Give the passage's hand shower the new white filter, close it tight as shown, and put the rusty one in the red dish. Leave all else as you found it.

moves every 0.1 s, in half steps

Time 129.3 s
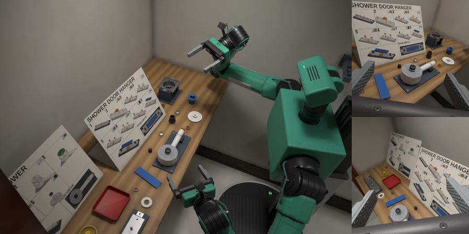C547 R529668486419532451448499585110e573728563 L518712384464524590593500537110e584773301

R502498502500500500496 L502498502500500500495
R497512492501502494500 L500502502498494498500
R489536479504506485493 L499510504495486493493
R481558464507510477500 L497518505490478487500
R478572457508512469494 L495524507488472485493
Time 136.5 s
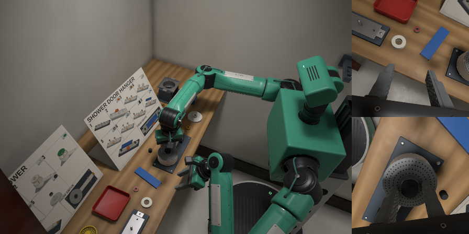C547 R504755438500600500401501484037e547711519 L513737388437577510516500599050e555744305

R504498499498612500500
R502498500500610502500
R502498502500610502500
R502498502498612500500
R502498502498612500500
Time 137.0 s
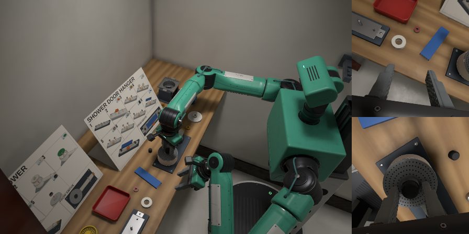C547 R504755437500600500436500577037e547712519 L513737388437577510516500599050e555744305

R502498502500612500500
R502498502500612500500
R502498502498612500500
R502498502498612502500
R502498502500612500500
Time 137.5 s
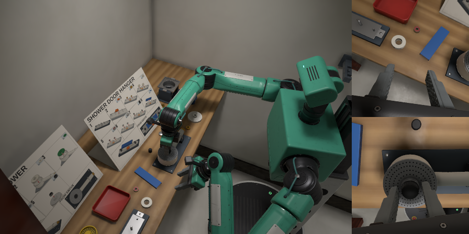C547 R504755437500600500534500594037e547712519 L513737388437577510516500599050e555744305

R502498502500612500500
R502498502500610500500
R502498502500610500500
R502498502500596500464
R502498502500520500500
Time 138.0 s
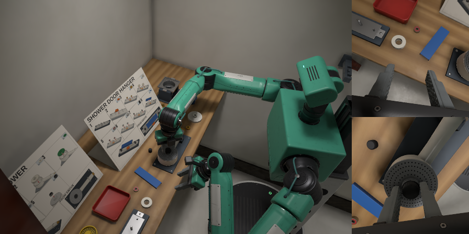C547 R504755437500600500595500531025e547713519 L513737388437577510516500599050e555744305

R504498501500438500500
R502498502500396500500
R502498502500388500500
R502498502500388500500
R504498501500388500500
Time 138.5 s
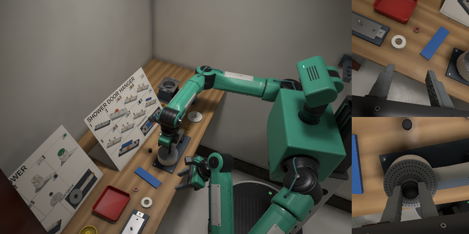C547 R504755437500600500531500595025e547712519 L513737388437577510516500599050e555744305

R504498501502388500500
R504498501502388500500
R504498503502388500500
R504498503502388500500
R504498503502388500500
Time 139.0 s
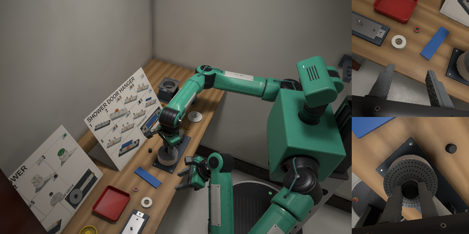C547 R504754437500600499433501575025e547711519 L513737388437577510516500599050e555744305

R503498504502388500500
R503498504502388500500
R503498504502388502500
R503498506502388502500
R503498506502388502500
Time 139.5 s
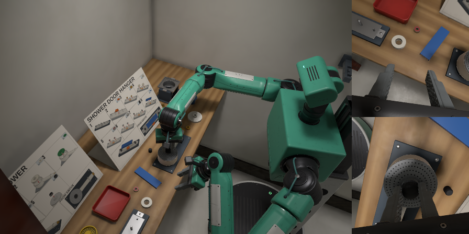C547 R504754437501600500402501480025e547710519 L513737388437577510516500599050e555744305

R501498506502388502500
R501498504502390502500
R501498504502390502500
R501498504502388500500e500508498
R501498504502388500500
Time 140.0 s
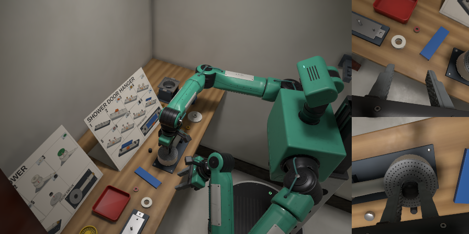C547 R504754437500600500467500406025e547710519 L513737388437577510516500599050e555744305

R501498504502388500500
R501498504502388500500
R501498504502388502500
R500498502502388502500
R500498502502396502500
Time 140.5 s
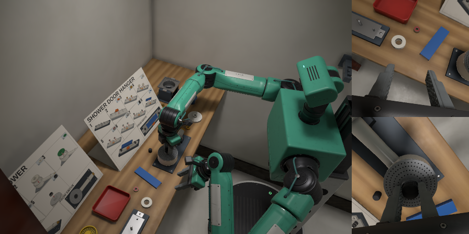C547 R504754437500600499564499423025e547710520 L513737388437577510516500599050e555744305

R500498502502436502500
R500498502502476502500
hold
hold
R500498502500546502511
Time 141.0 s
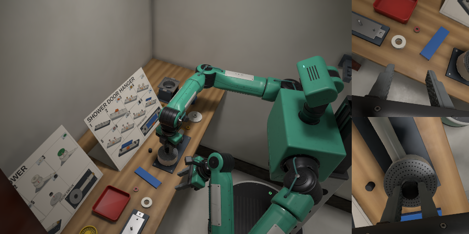C547 R504754437501600500576499435025e547710519 L513737388437577510516500599050e555744305

R500498502500590502500
R500498502500610502500
R502498502500610502500
R502498502500608502500
R502498502498608500500
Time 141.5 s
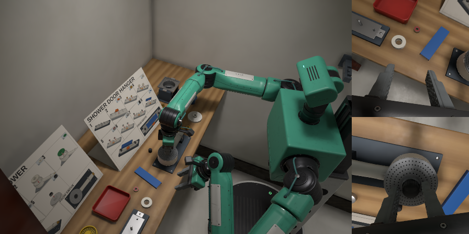C547 R504754437500600501487500401036e547710519 L513737388437577510516500599050e555744305

R502498502498610500500
R502498502498610500500
R504498501500608500500
R504498501500608500500
R502498500498608500500
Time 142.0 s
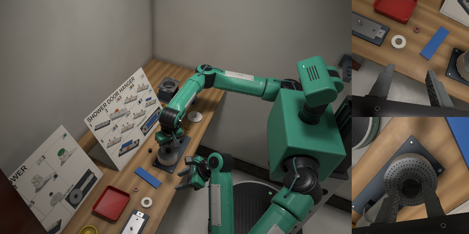C547 R504754437500600501409501459036e547710519 L513737388437577510516500599050e555744305

R502498500498608502500
R502498502500608500500
R502498502500608500500
R502498502498610502500
R502498502498610502500
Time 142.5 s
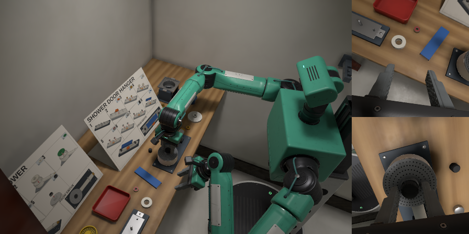C547 R504754437500600500417500555036e547710519 L513737388437577510516500599050e555744305

R502498502498608500500
R502498502500608500500
R504498501500608500500
R504498501498608500500
R502498502498608500500
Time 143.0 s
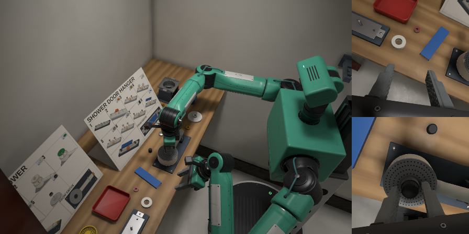C547 R504754437500600500502500600036e547711519 L513737388437577510516500599050e555744305

R500498502500608500500e499510496
R502498502500608500500
R502498500500608500500
R502498502500610502500
R502498502500610502500
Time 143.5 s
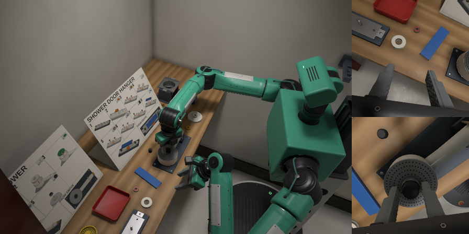C547 R504754437500600500586500551036e547712519 L513737388437577510516500599050e555745305

R502498502498608500500
R502498502498592500464
R502498502500520500500
R502498502500440500500
R502498502500398500500
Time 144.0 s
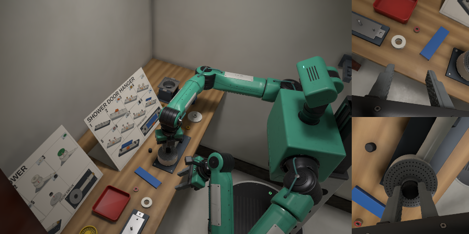C547 R504754437500600500593500536024e547712519 L513737388437577510516500599050e555745305

R502498502502390500500
R502498502502390500500
R502498502502392500500
R502498502502392500500
R502498502502392500500
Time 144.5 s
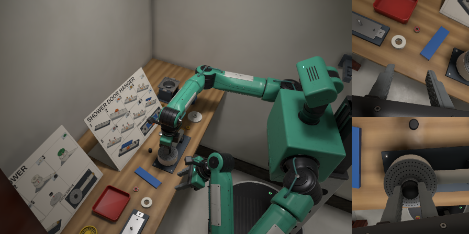C547 R504754437500600499519501598024e547711519 L513737388437577510516500599050e555745305

R502498502502392500500
R503498504502392500500
R503498504502390500500
R503498504502390500500
R503498504502392500500
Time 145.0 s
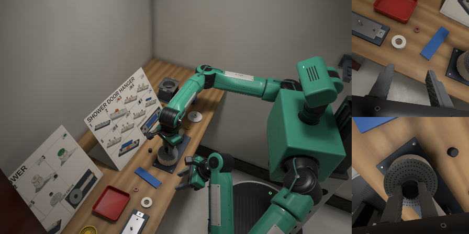C547 R504754437501600499427501568024e547711519 L513737388437577510516500599050e555745305

R503498504502392502500
R503498504502392502500
R503498504502392502500
R503498504502392502500
R503498504502390502500
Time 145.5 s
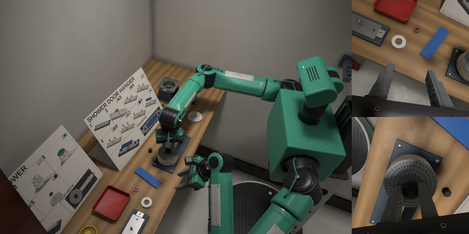C547 R504754437501600500403500475024e547710519 L513737388437577510516500599050e554745305

R501498504502390502500
R501498504502392500500
R501498504502392500500
R501498504502392502500
R501498504502392502500
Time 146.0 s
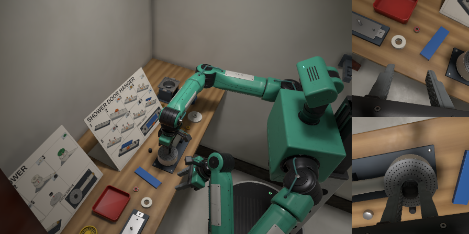C547 R504754437500600500469500405024e547710519 L513737388437577510516500599050e554745305

R501498504502392500500
R501498504502392500500
R501498504502392502500
R500498502502392502500
R500498502502398502500
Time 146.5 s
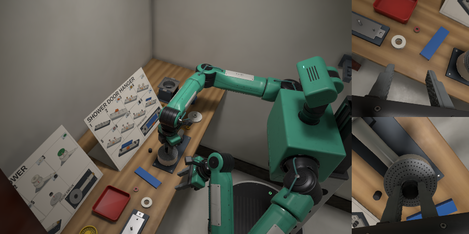C547 R504754437500600499564499423024e547709520 L513737388437577510516500599050e555745305

R500498502502436502500
R500498502502476502500
hold
hold
R500498502500546502512
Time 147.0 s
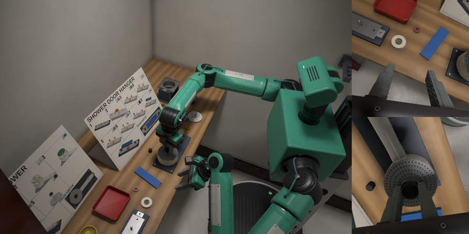C547 R504754437500600500575500434026e547709519 L513737388437577510516500599050e555745305

R500498502500590502500e500506498
R502498502500608502500
R504498501500610500500
R502498502500610500500
R502498502498608500500
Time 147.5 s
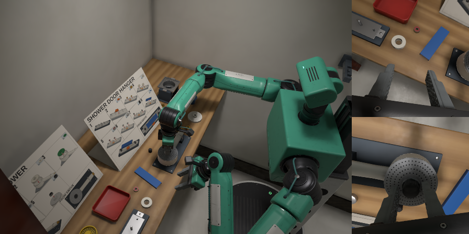C547 R504754437500600500485501401036e547710519 L513737388437577510516500599050e554745305

R502498502498608502500
R502498502500608502500
R502498502500608500500
R502498500498608500500
R502498502498608500500
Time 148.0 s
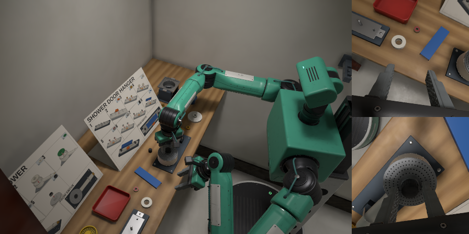C547 R504754437500600500409500459036e547710519 L513737388437577510516500599050e554745305

R504498501498608500500
R504498501500608500500
R502498502500608502500e497510496
R502498502500608502500
R502500502498608500500
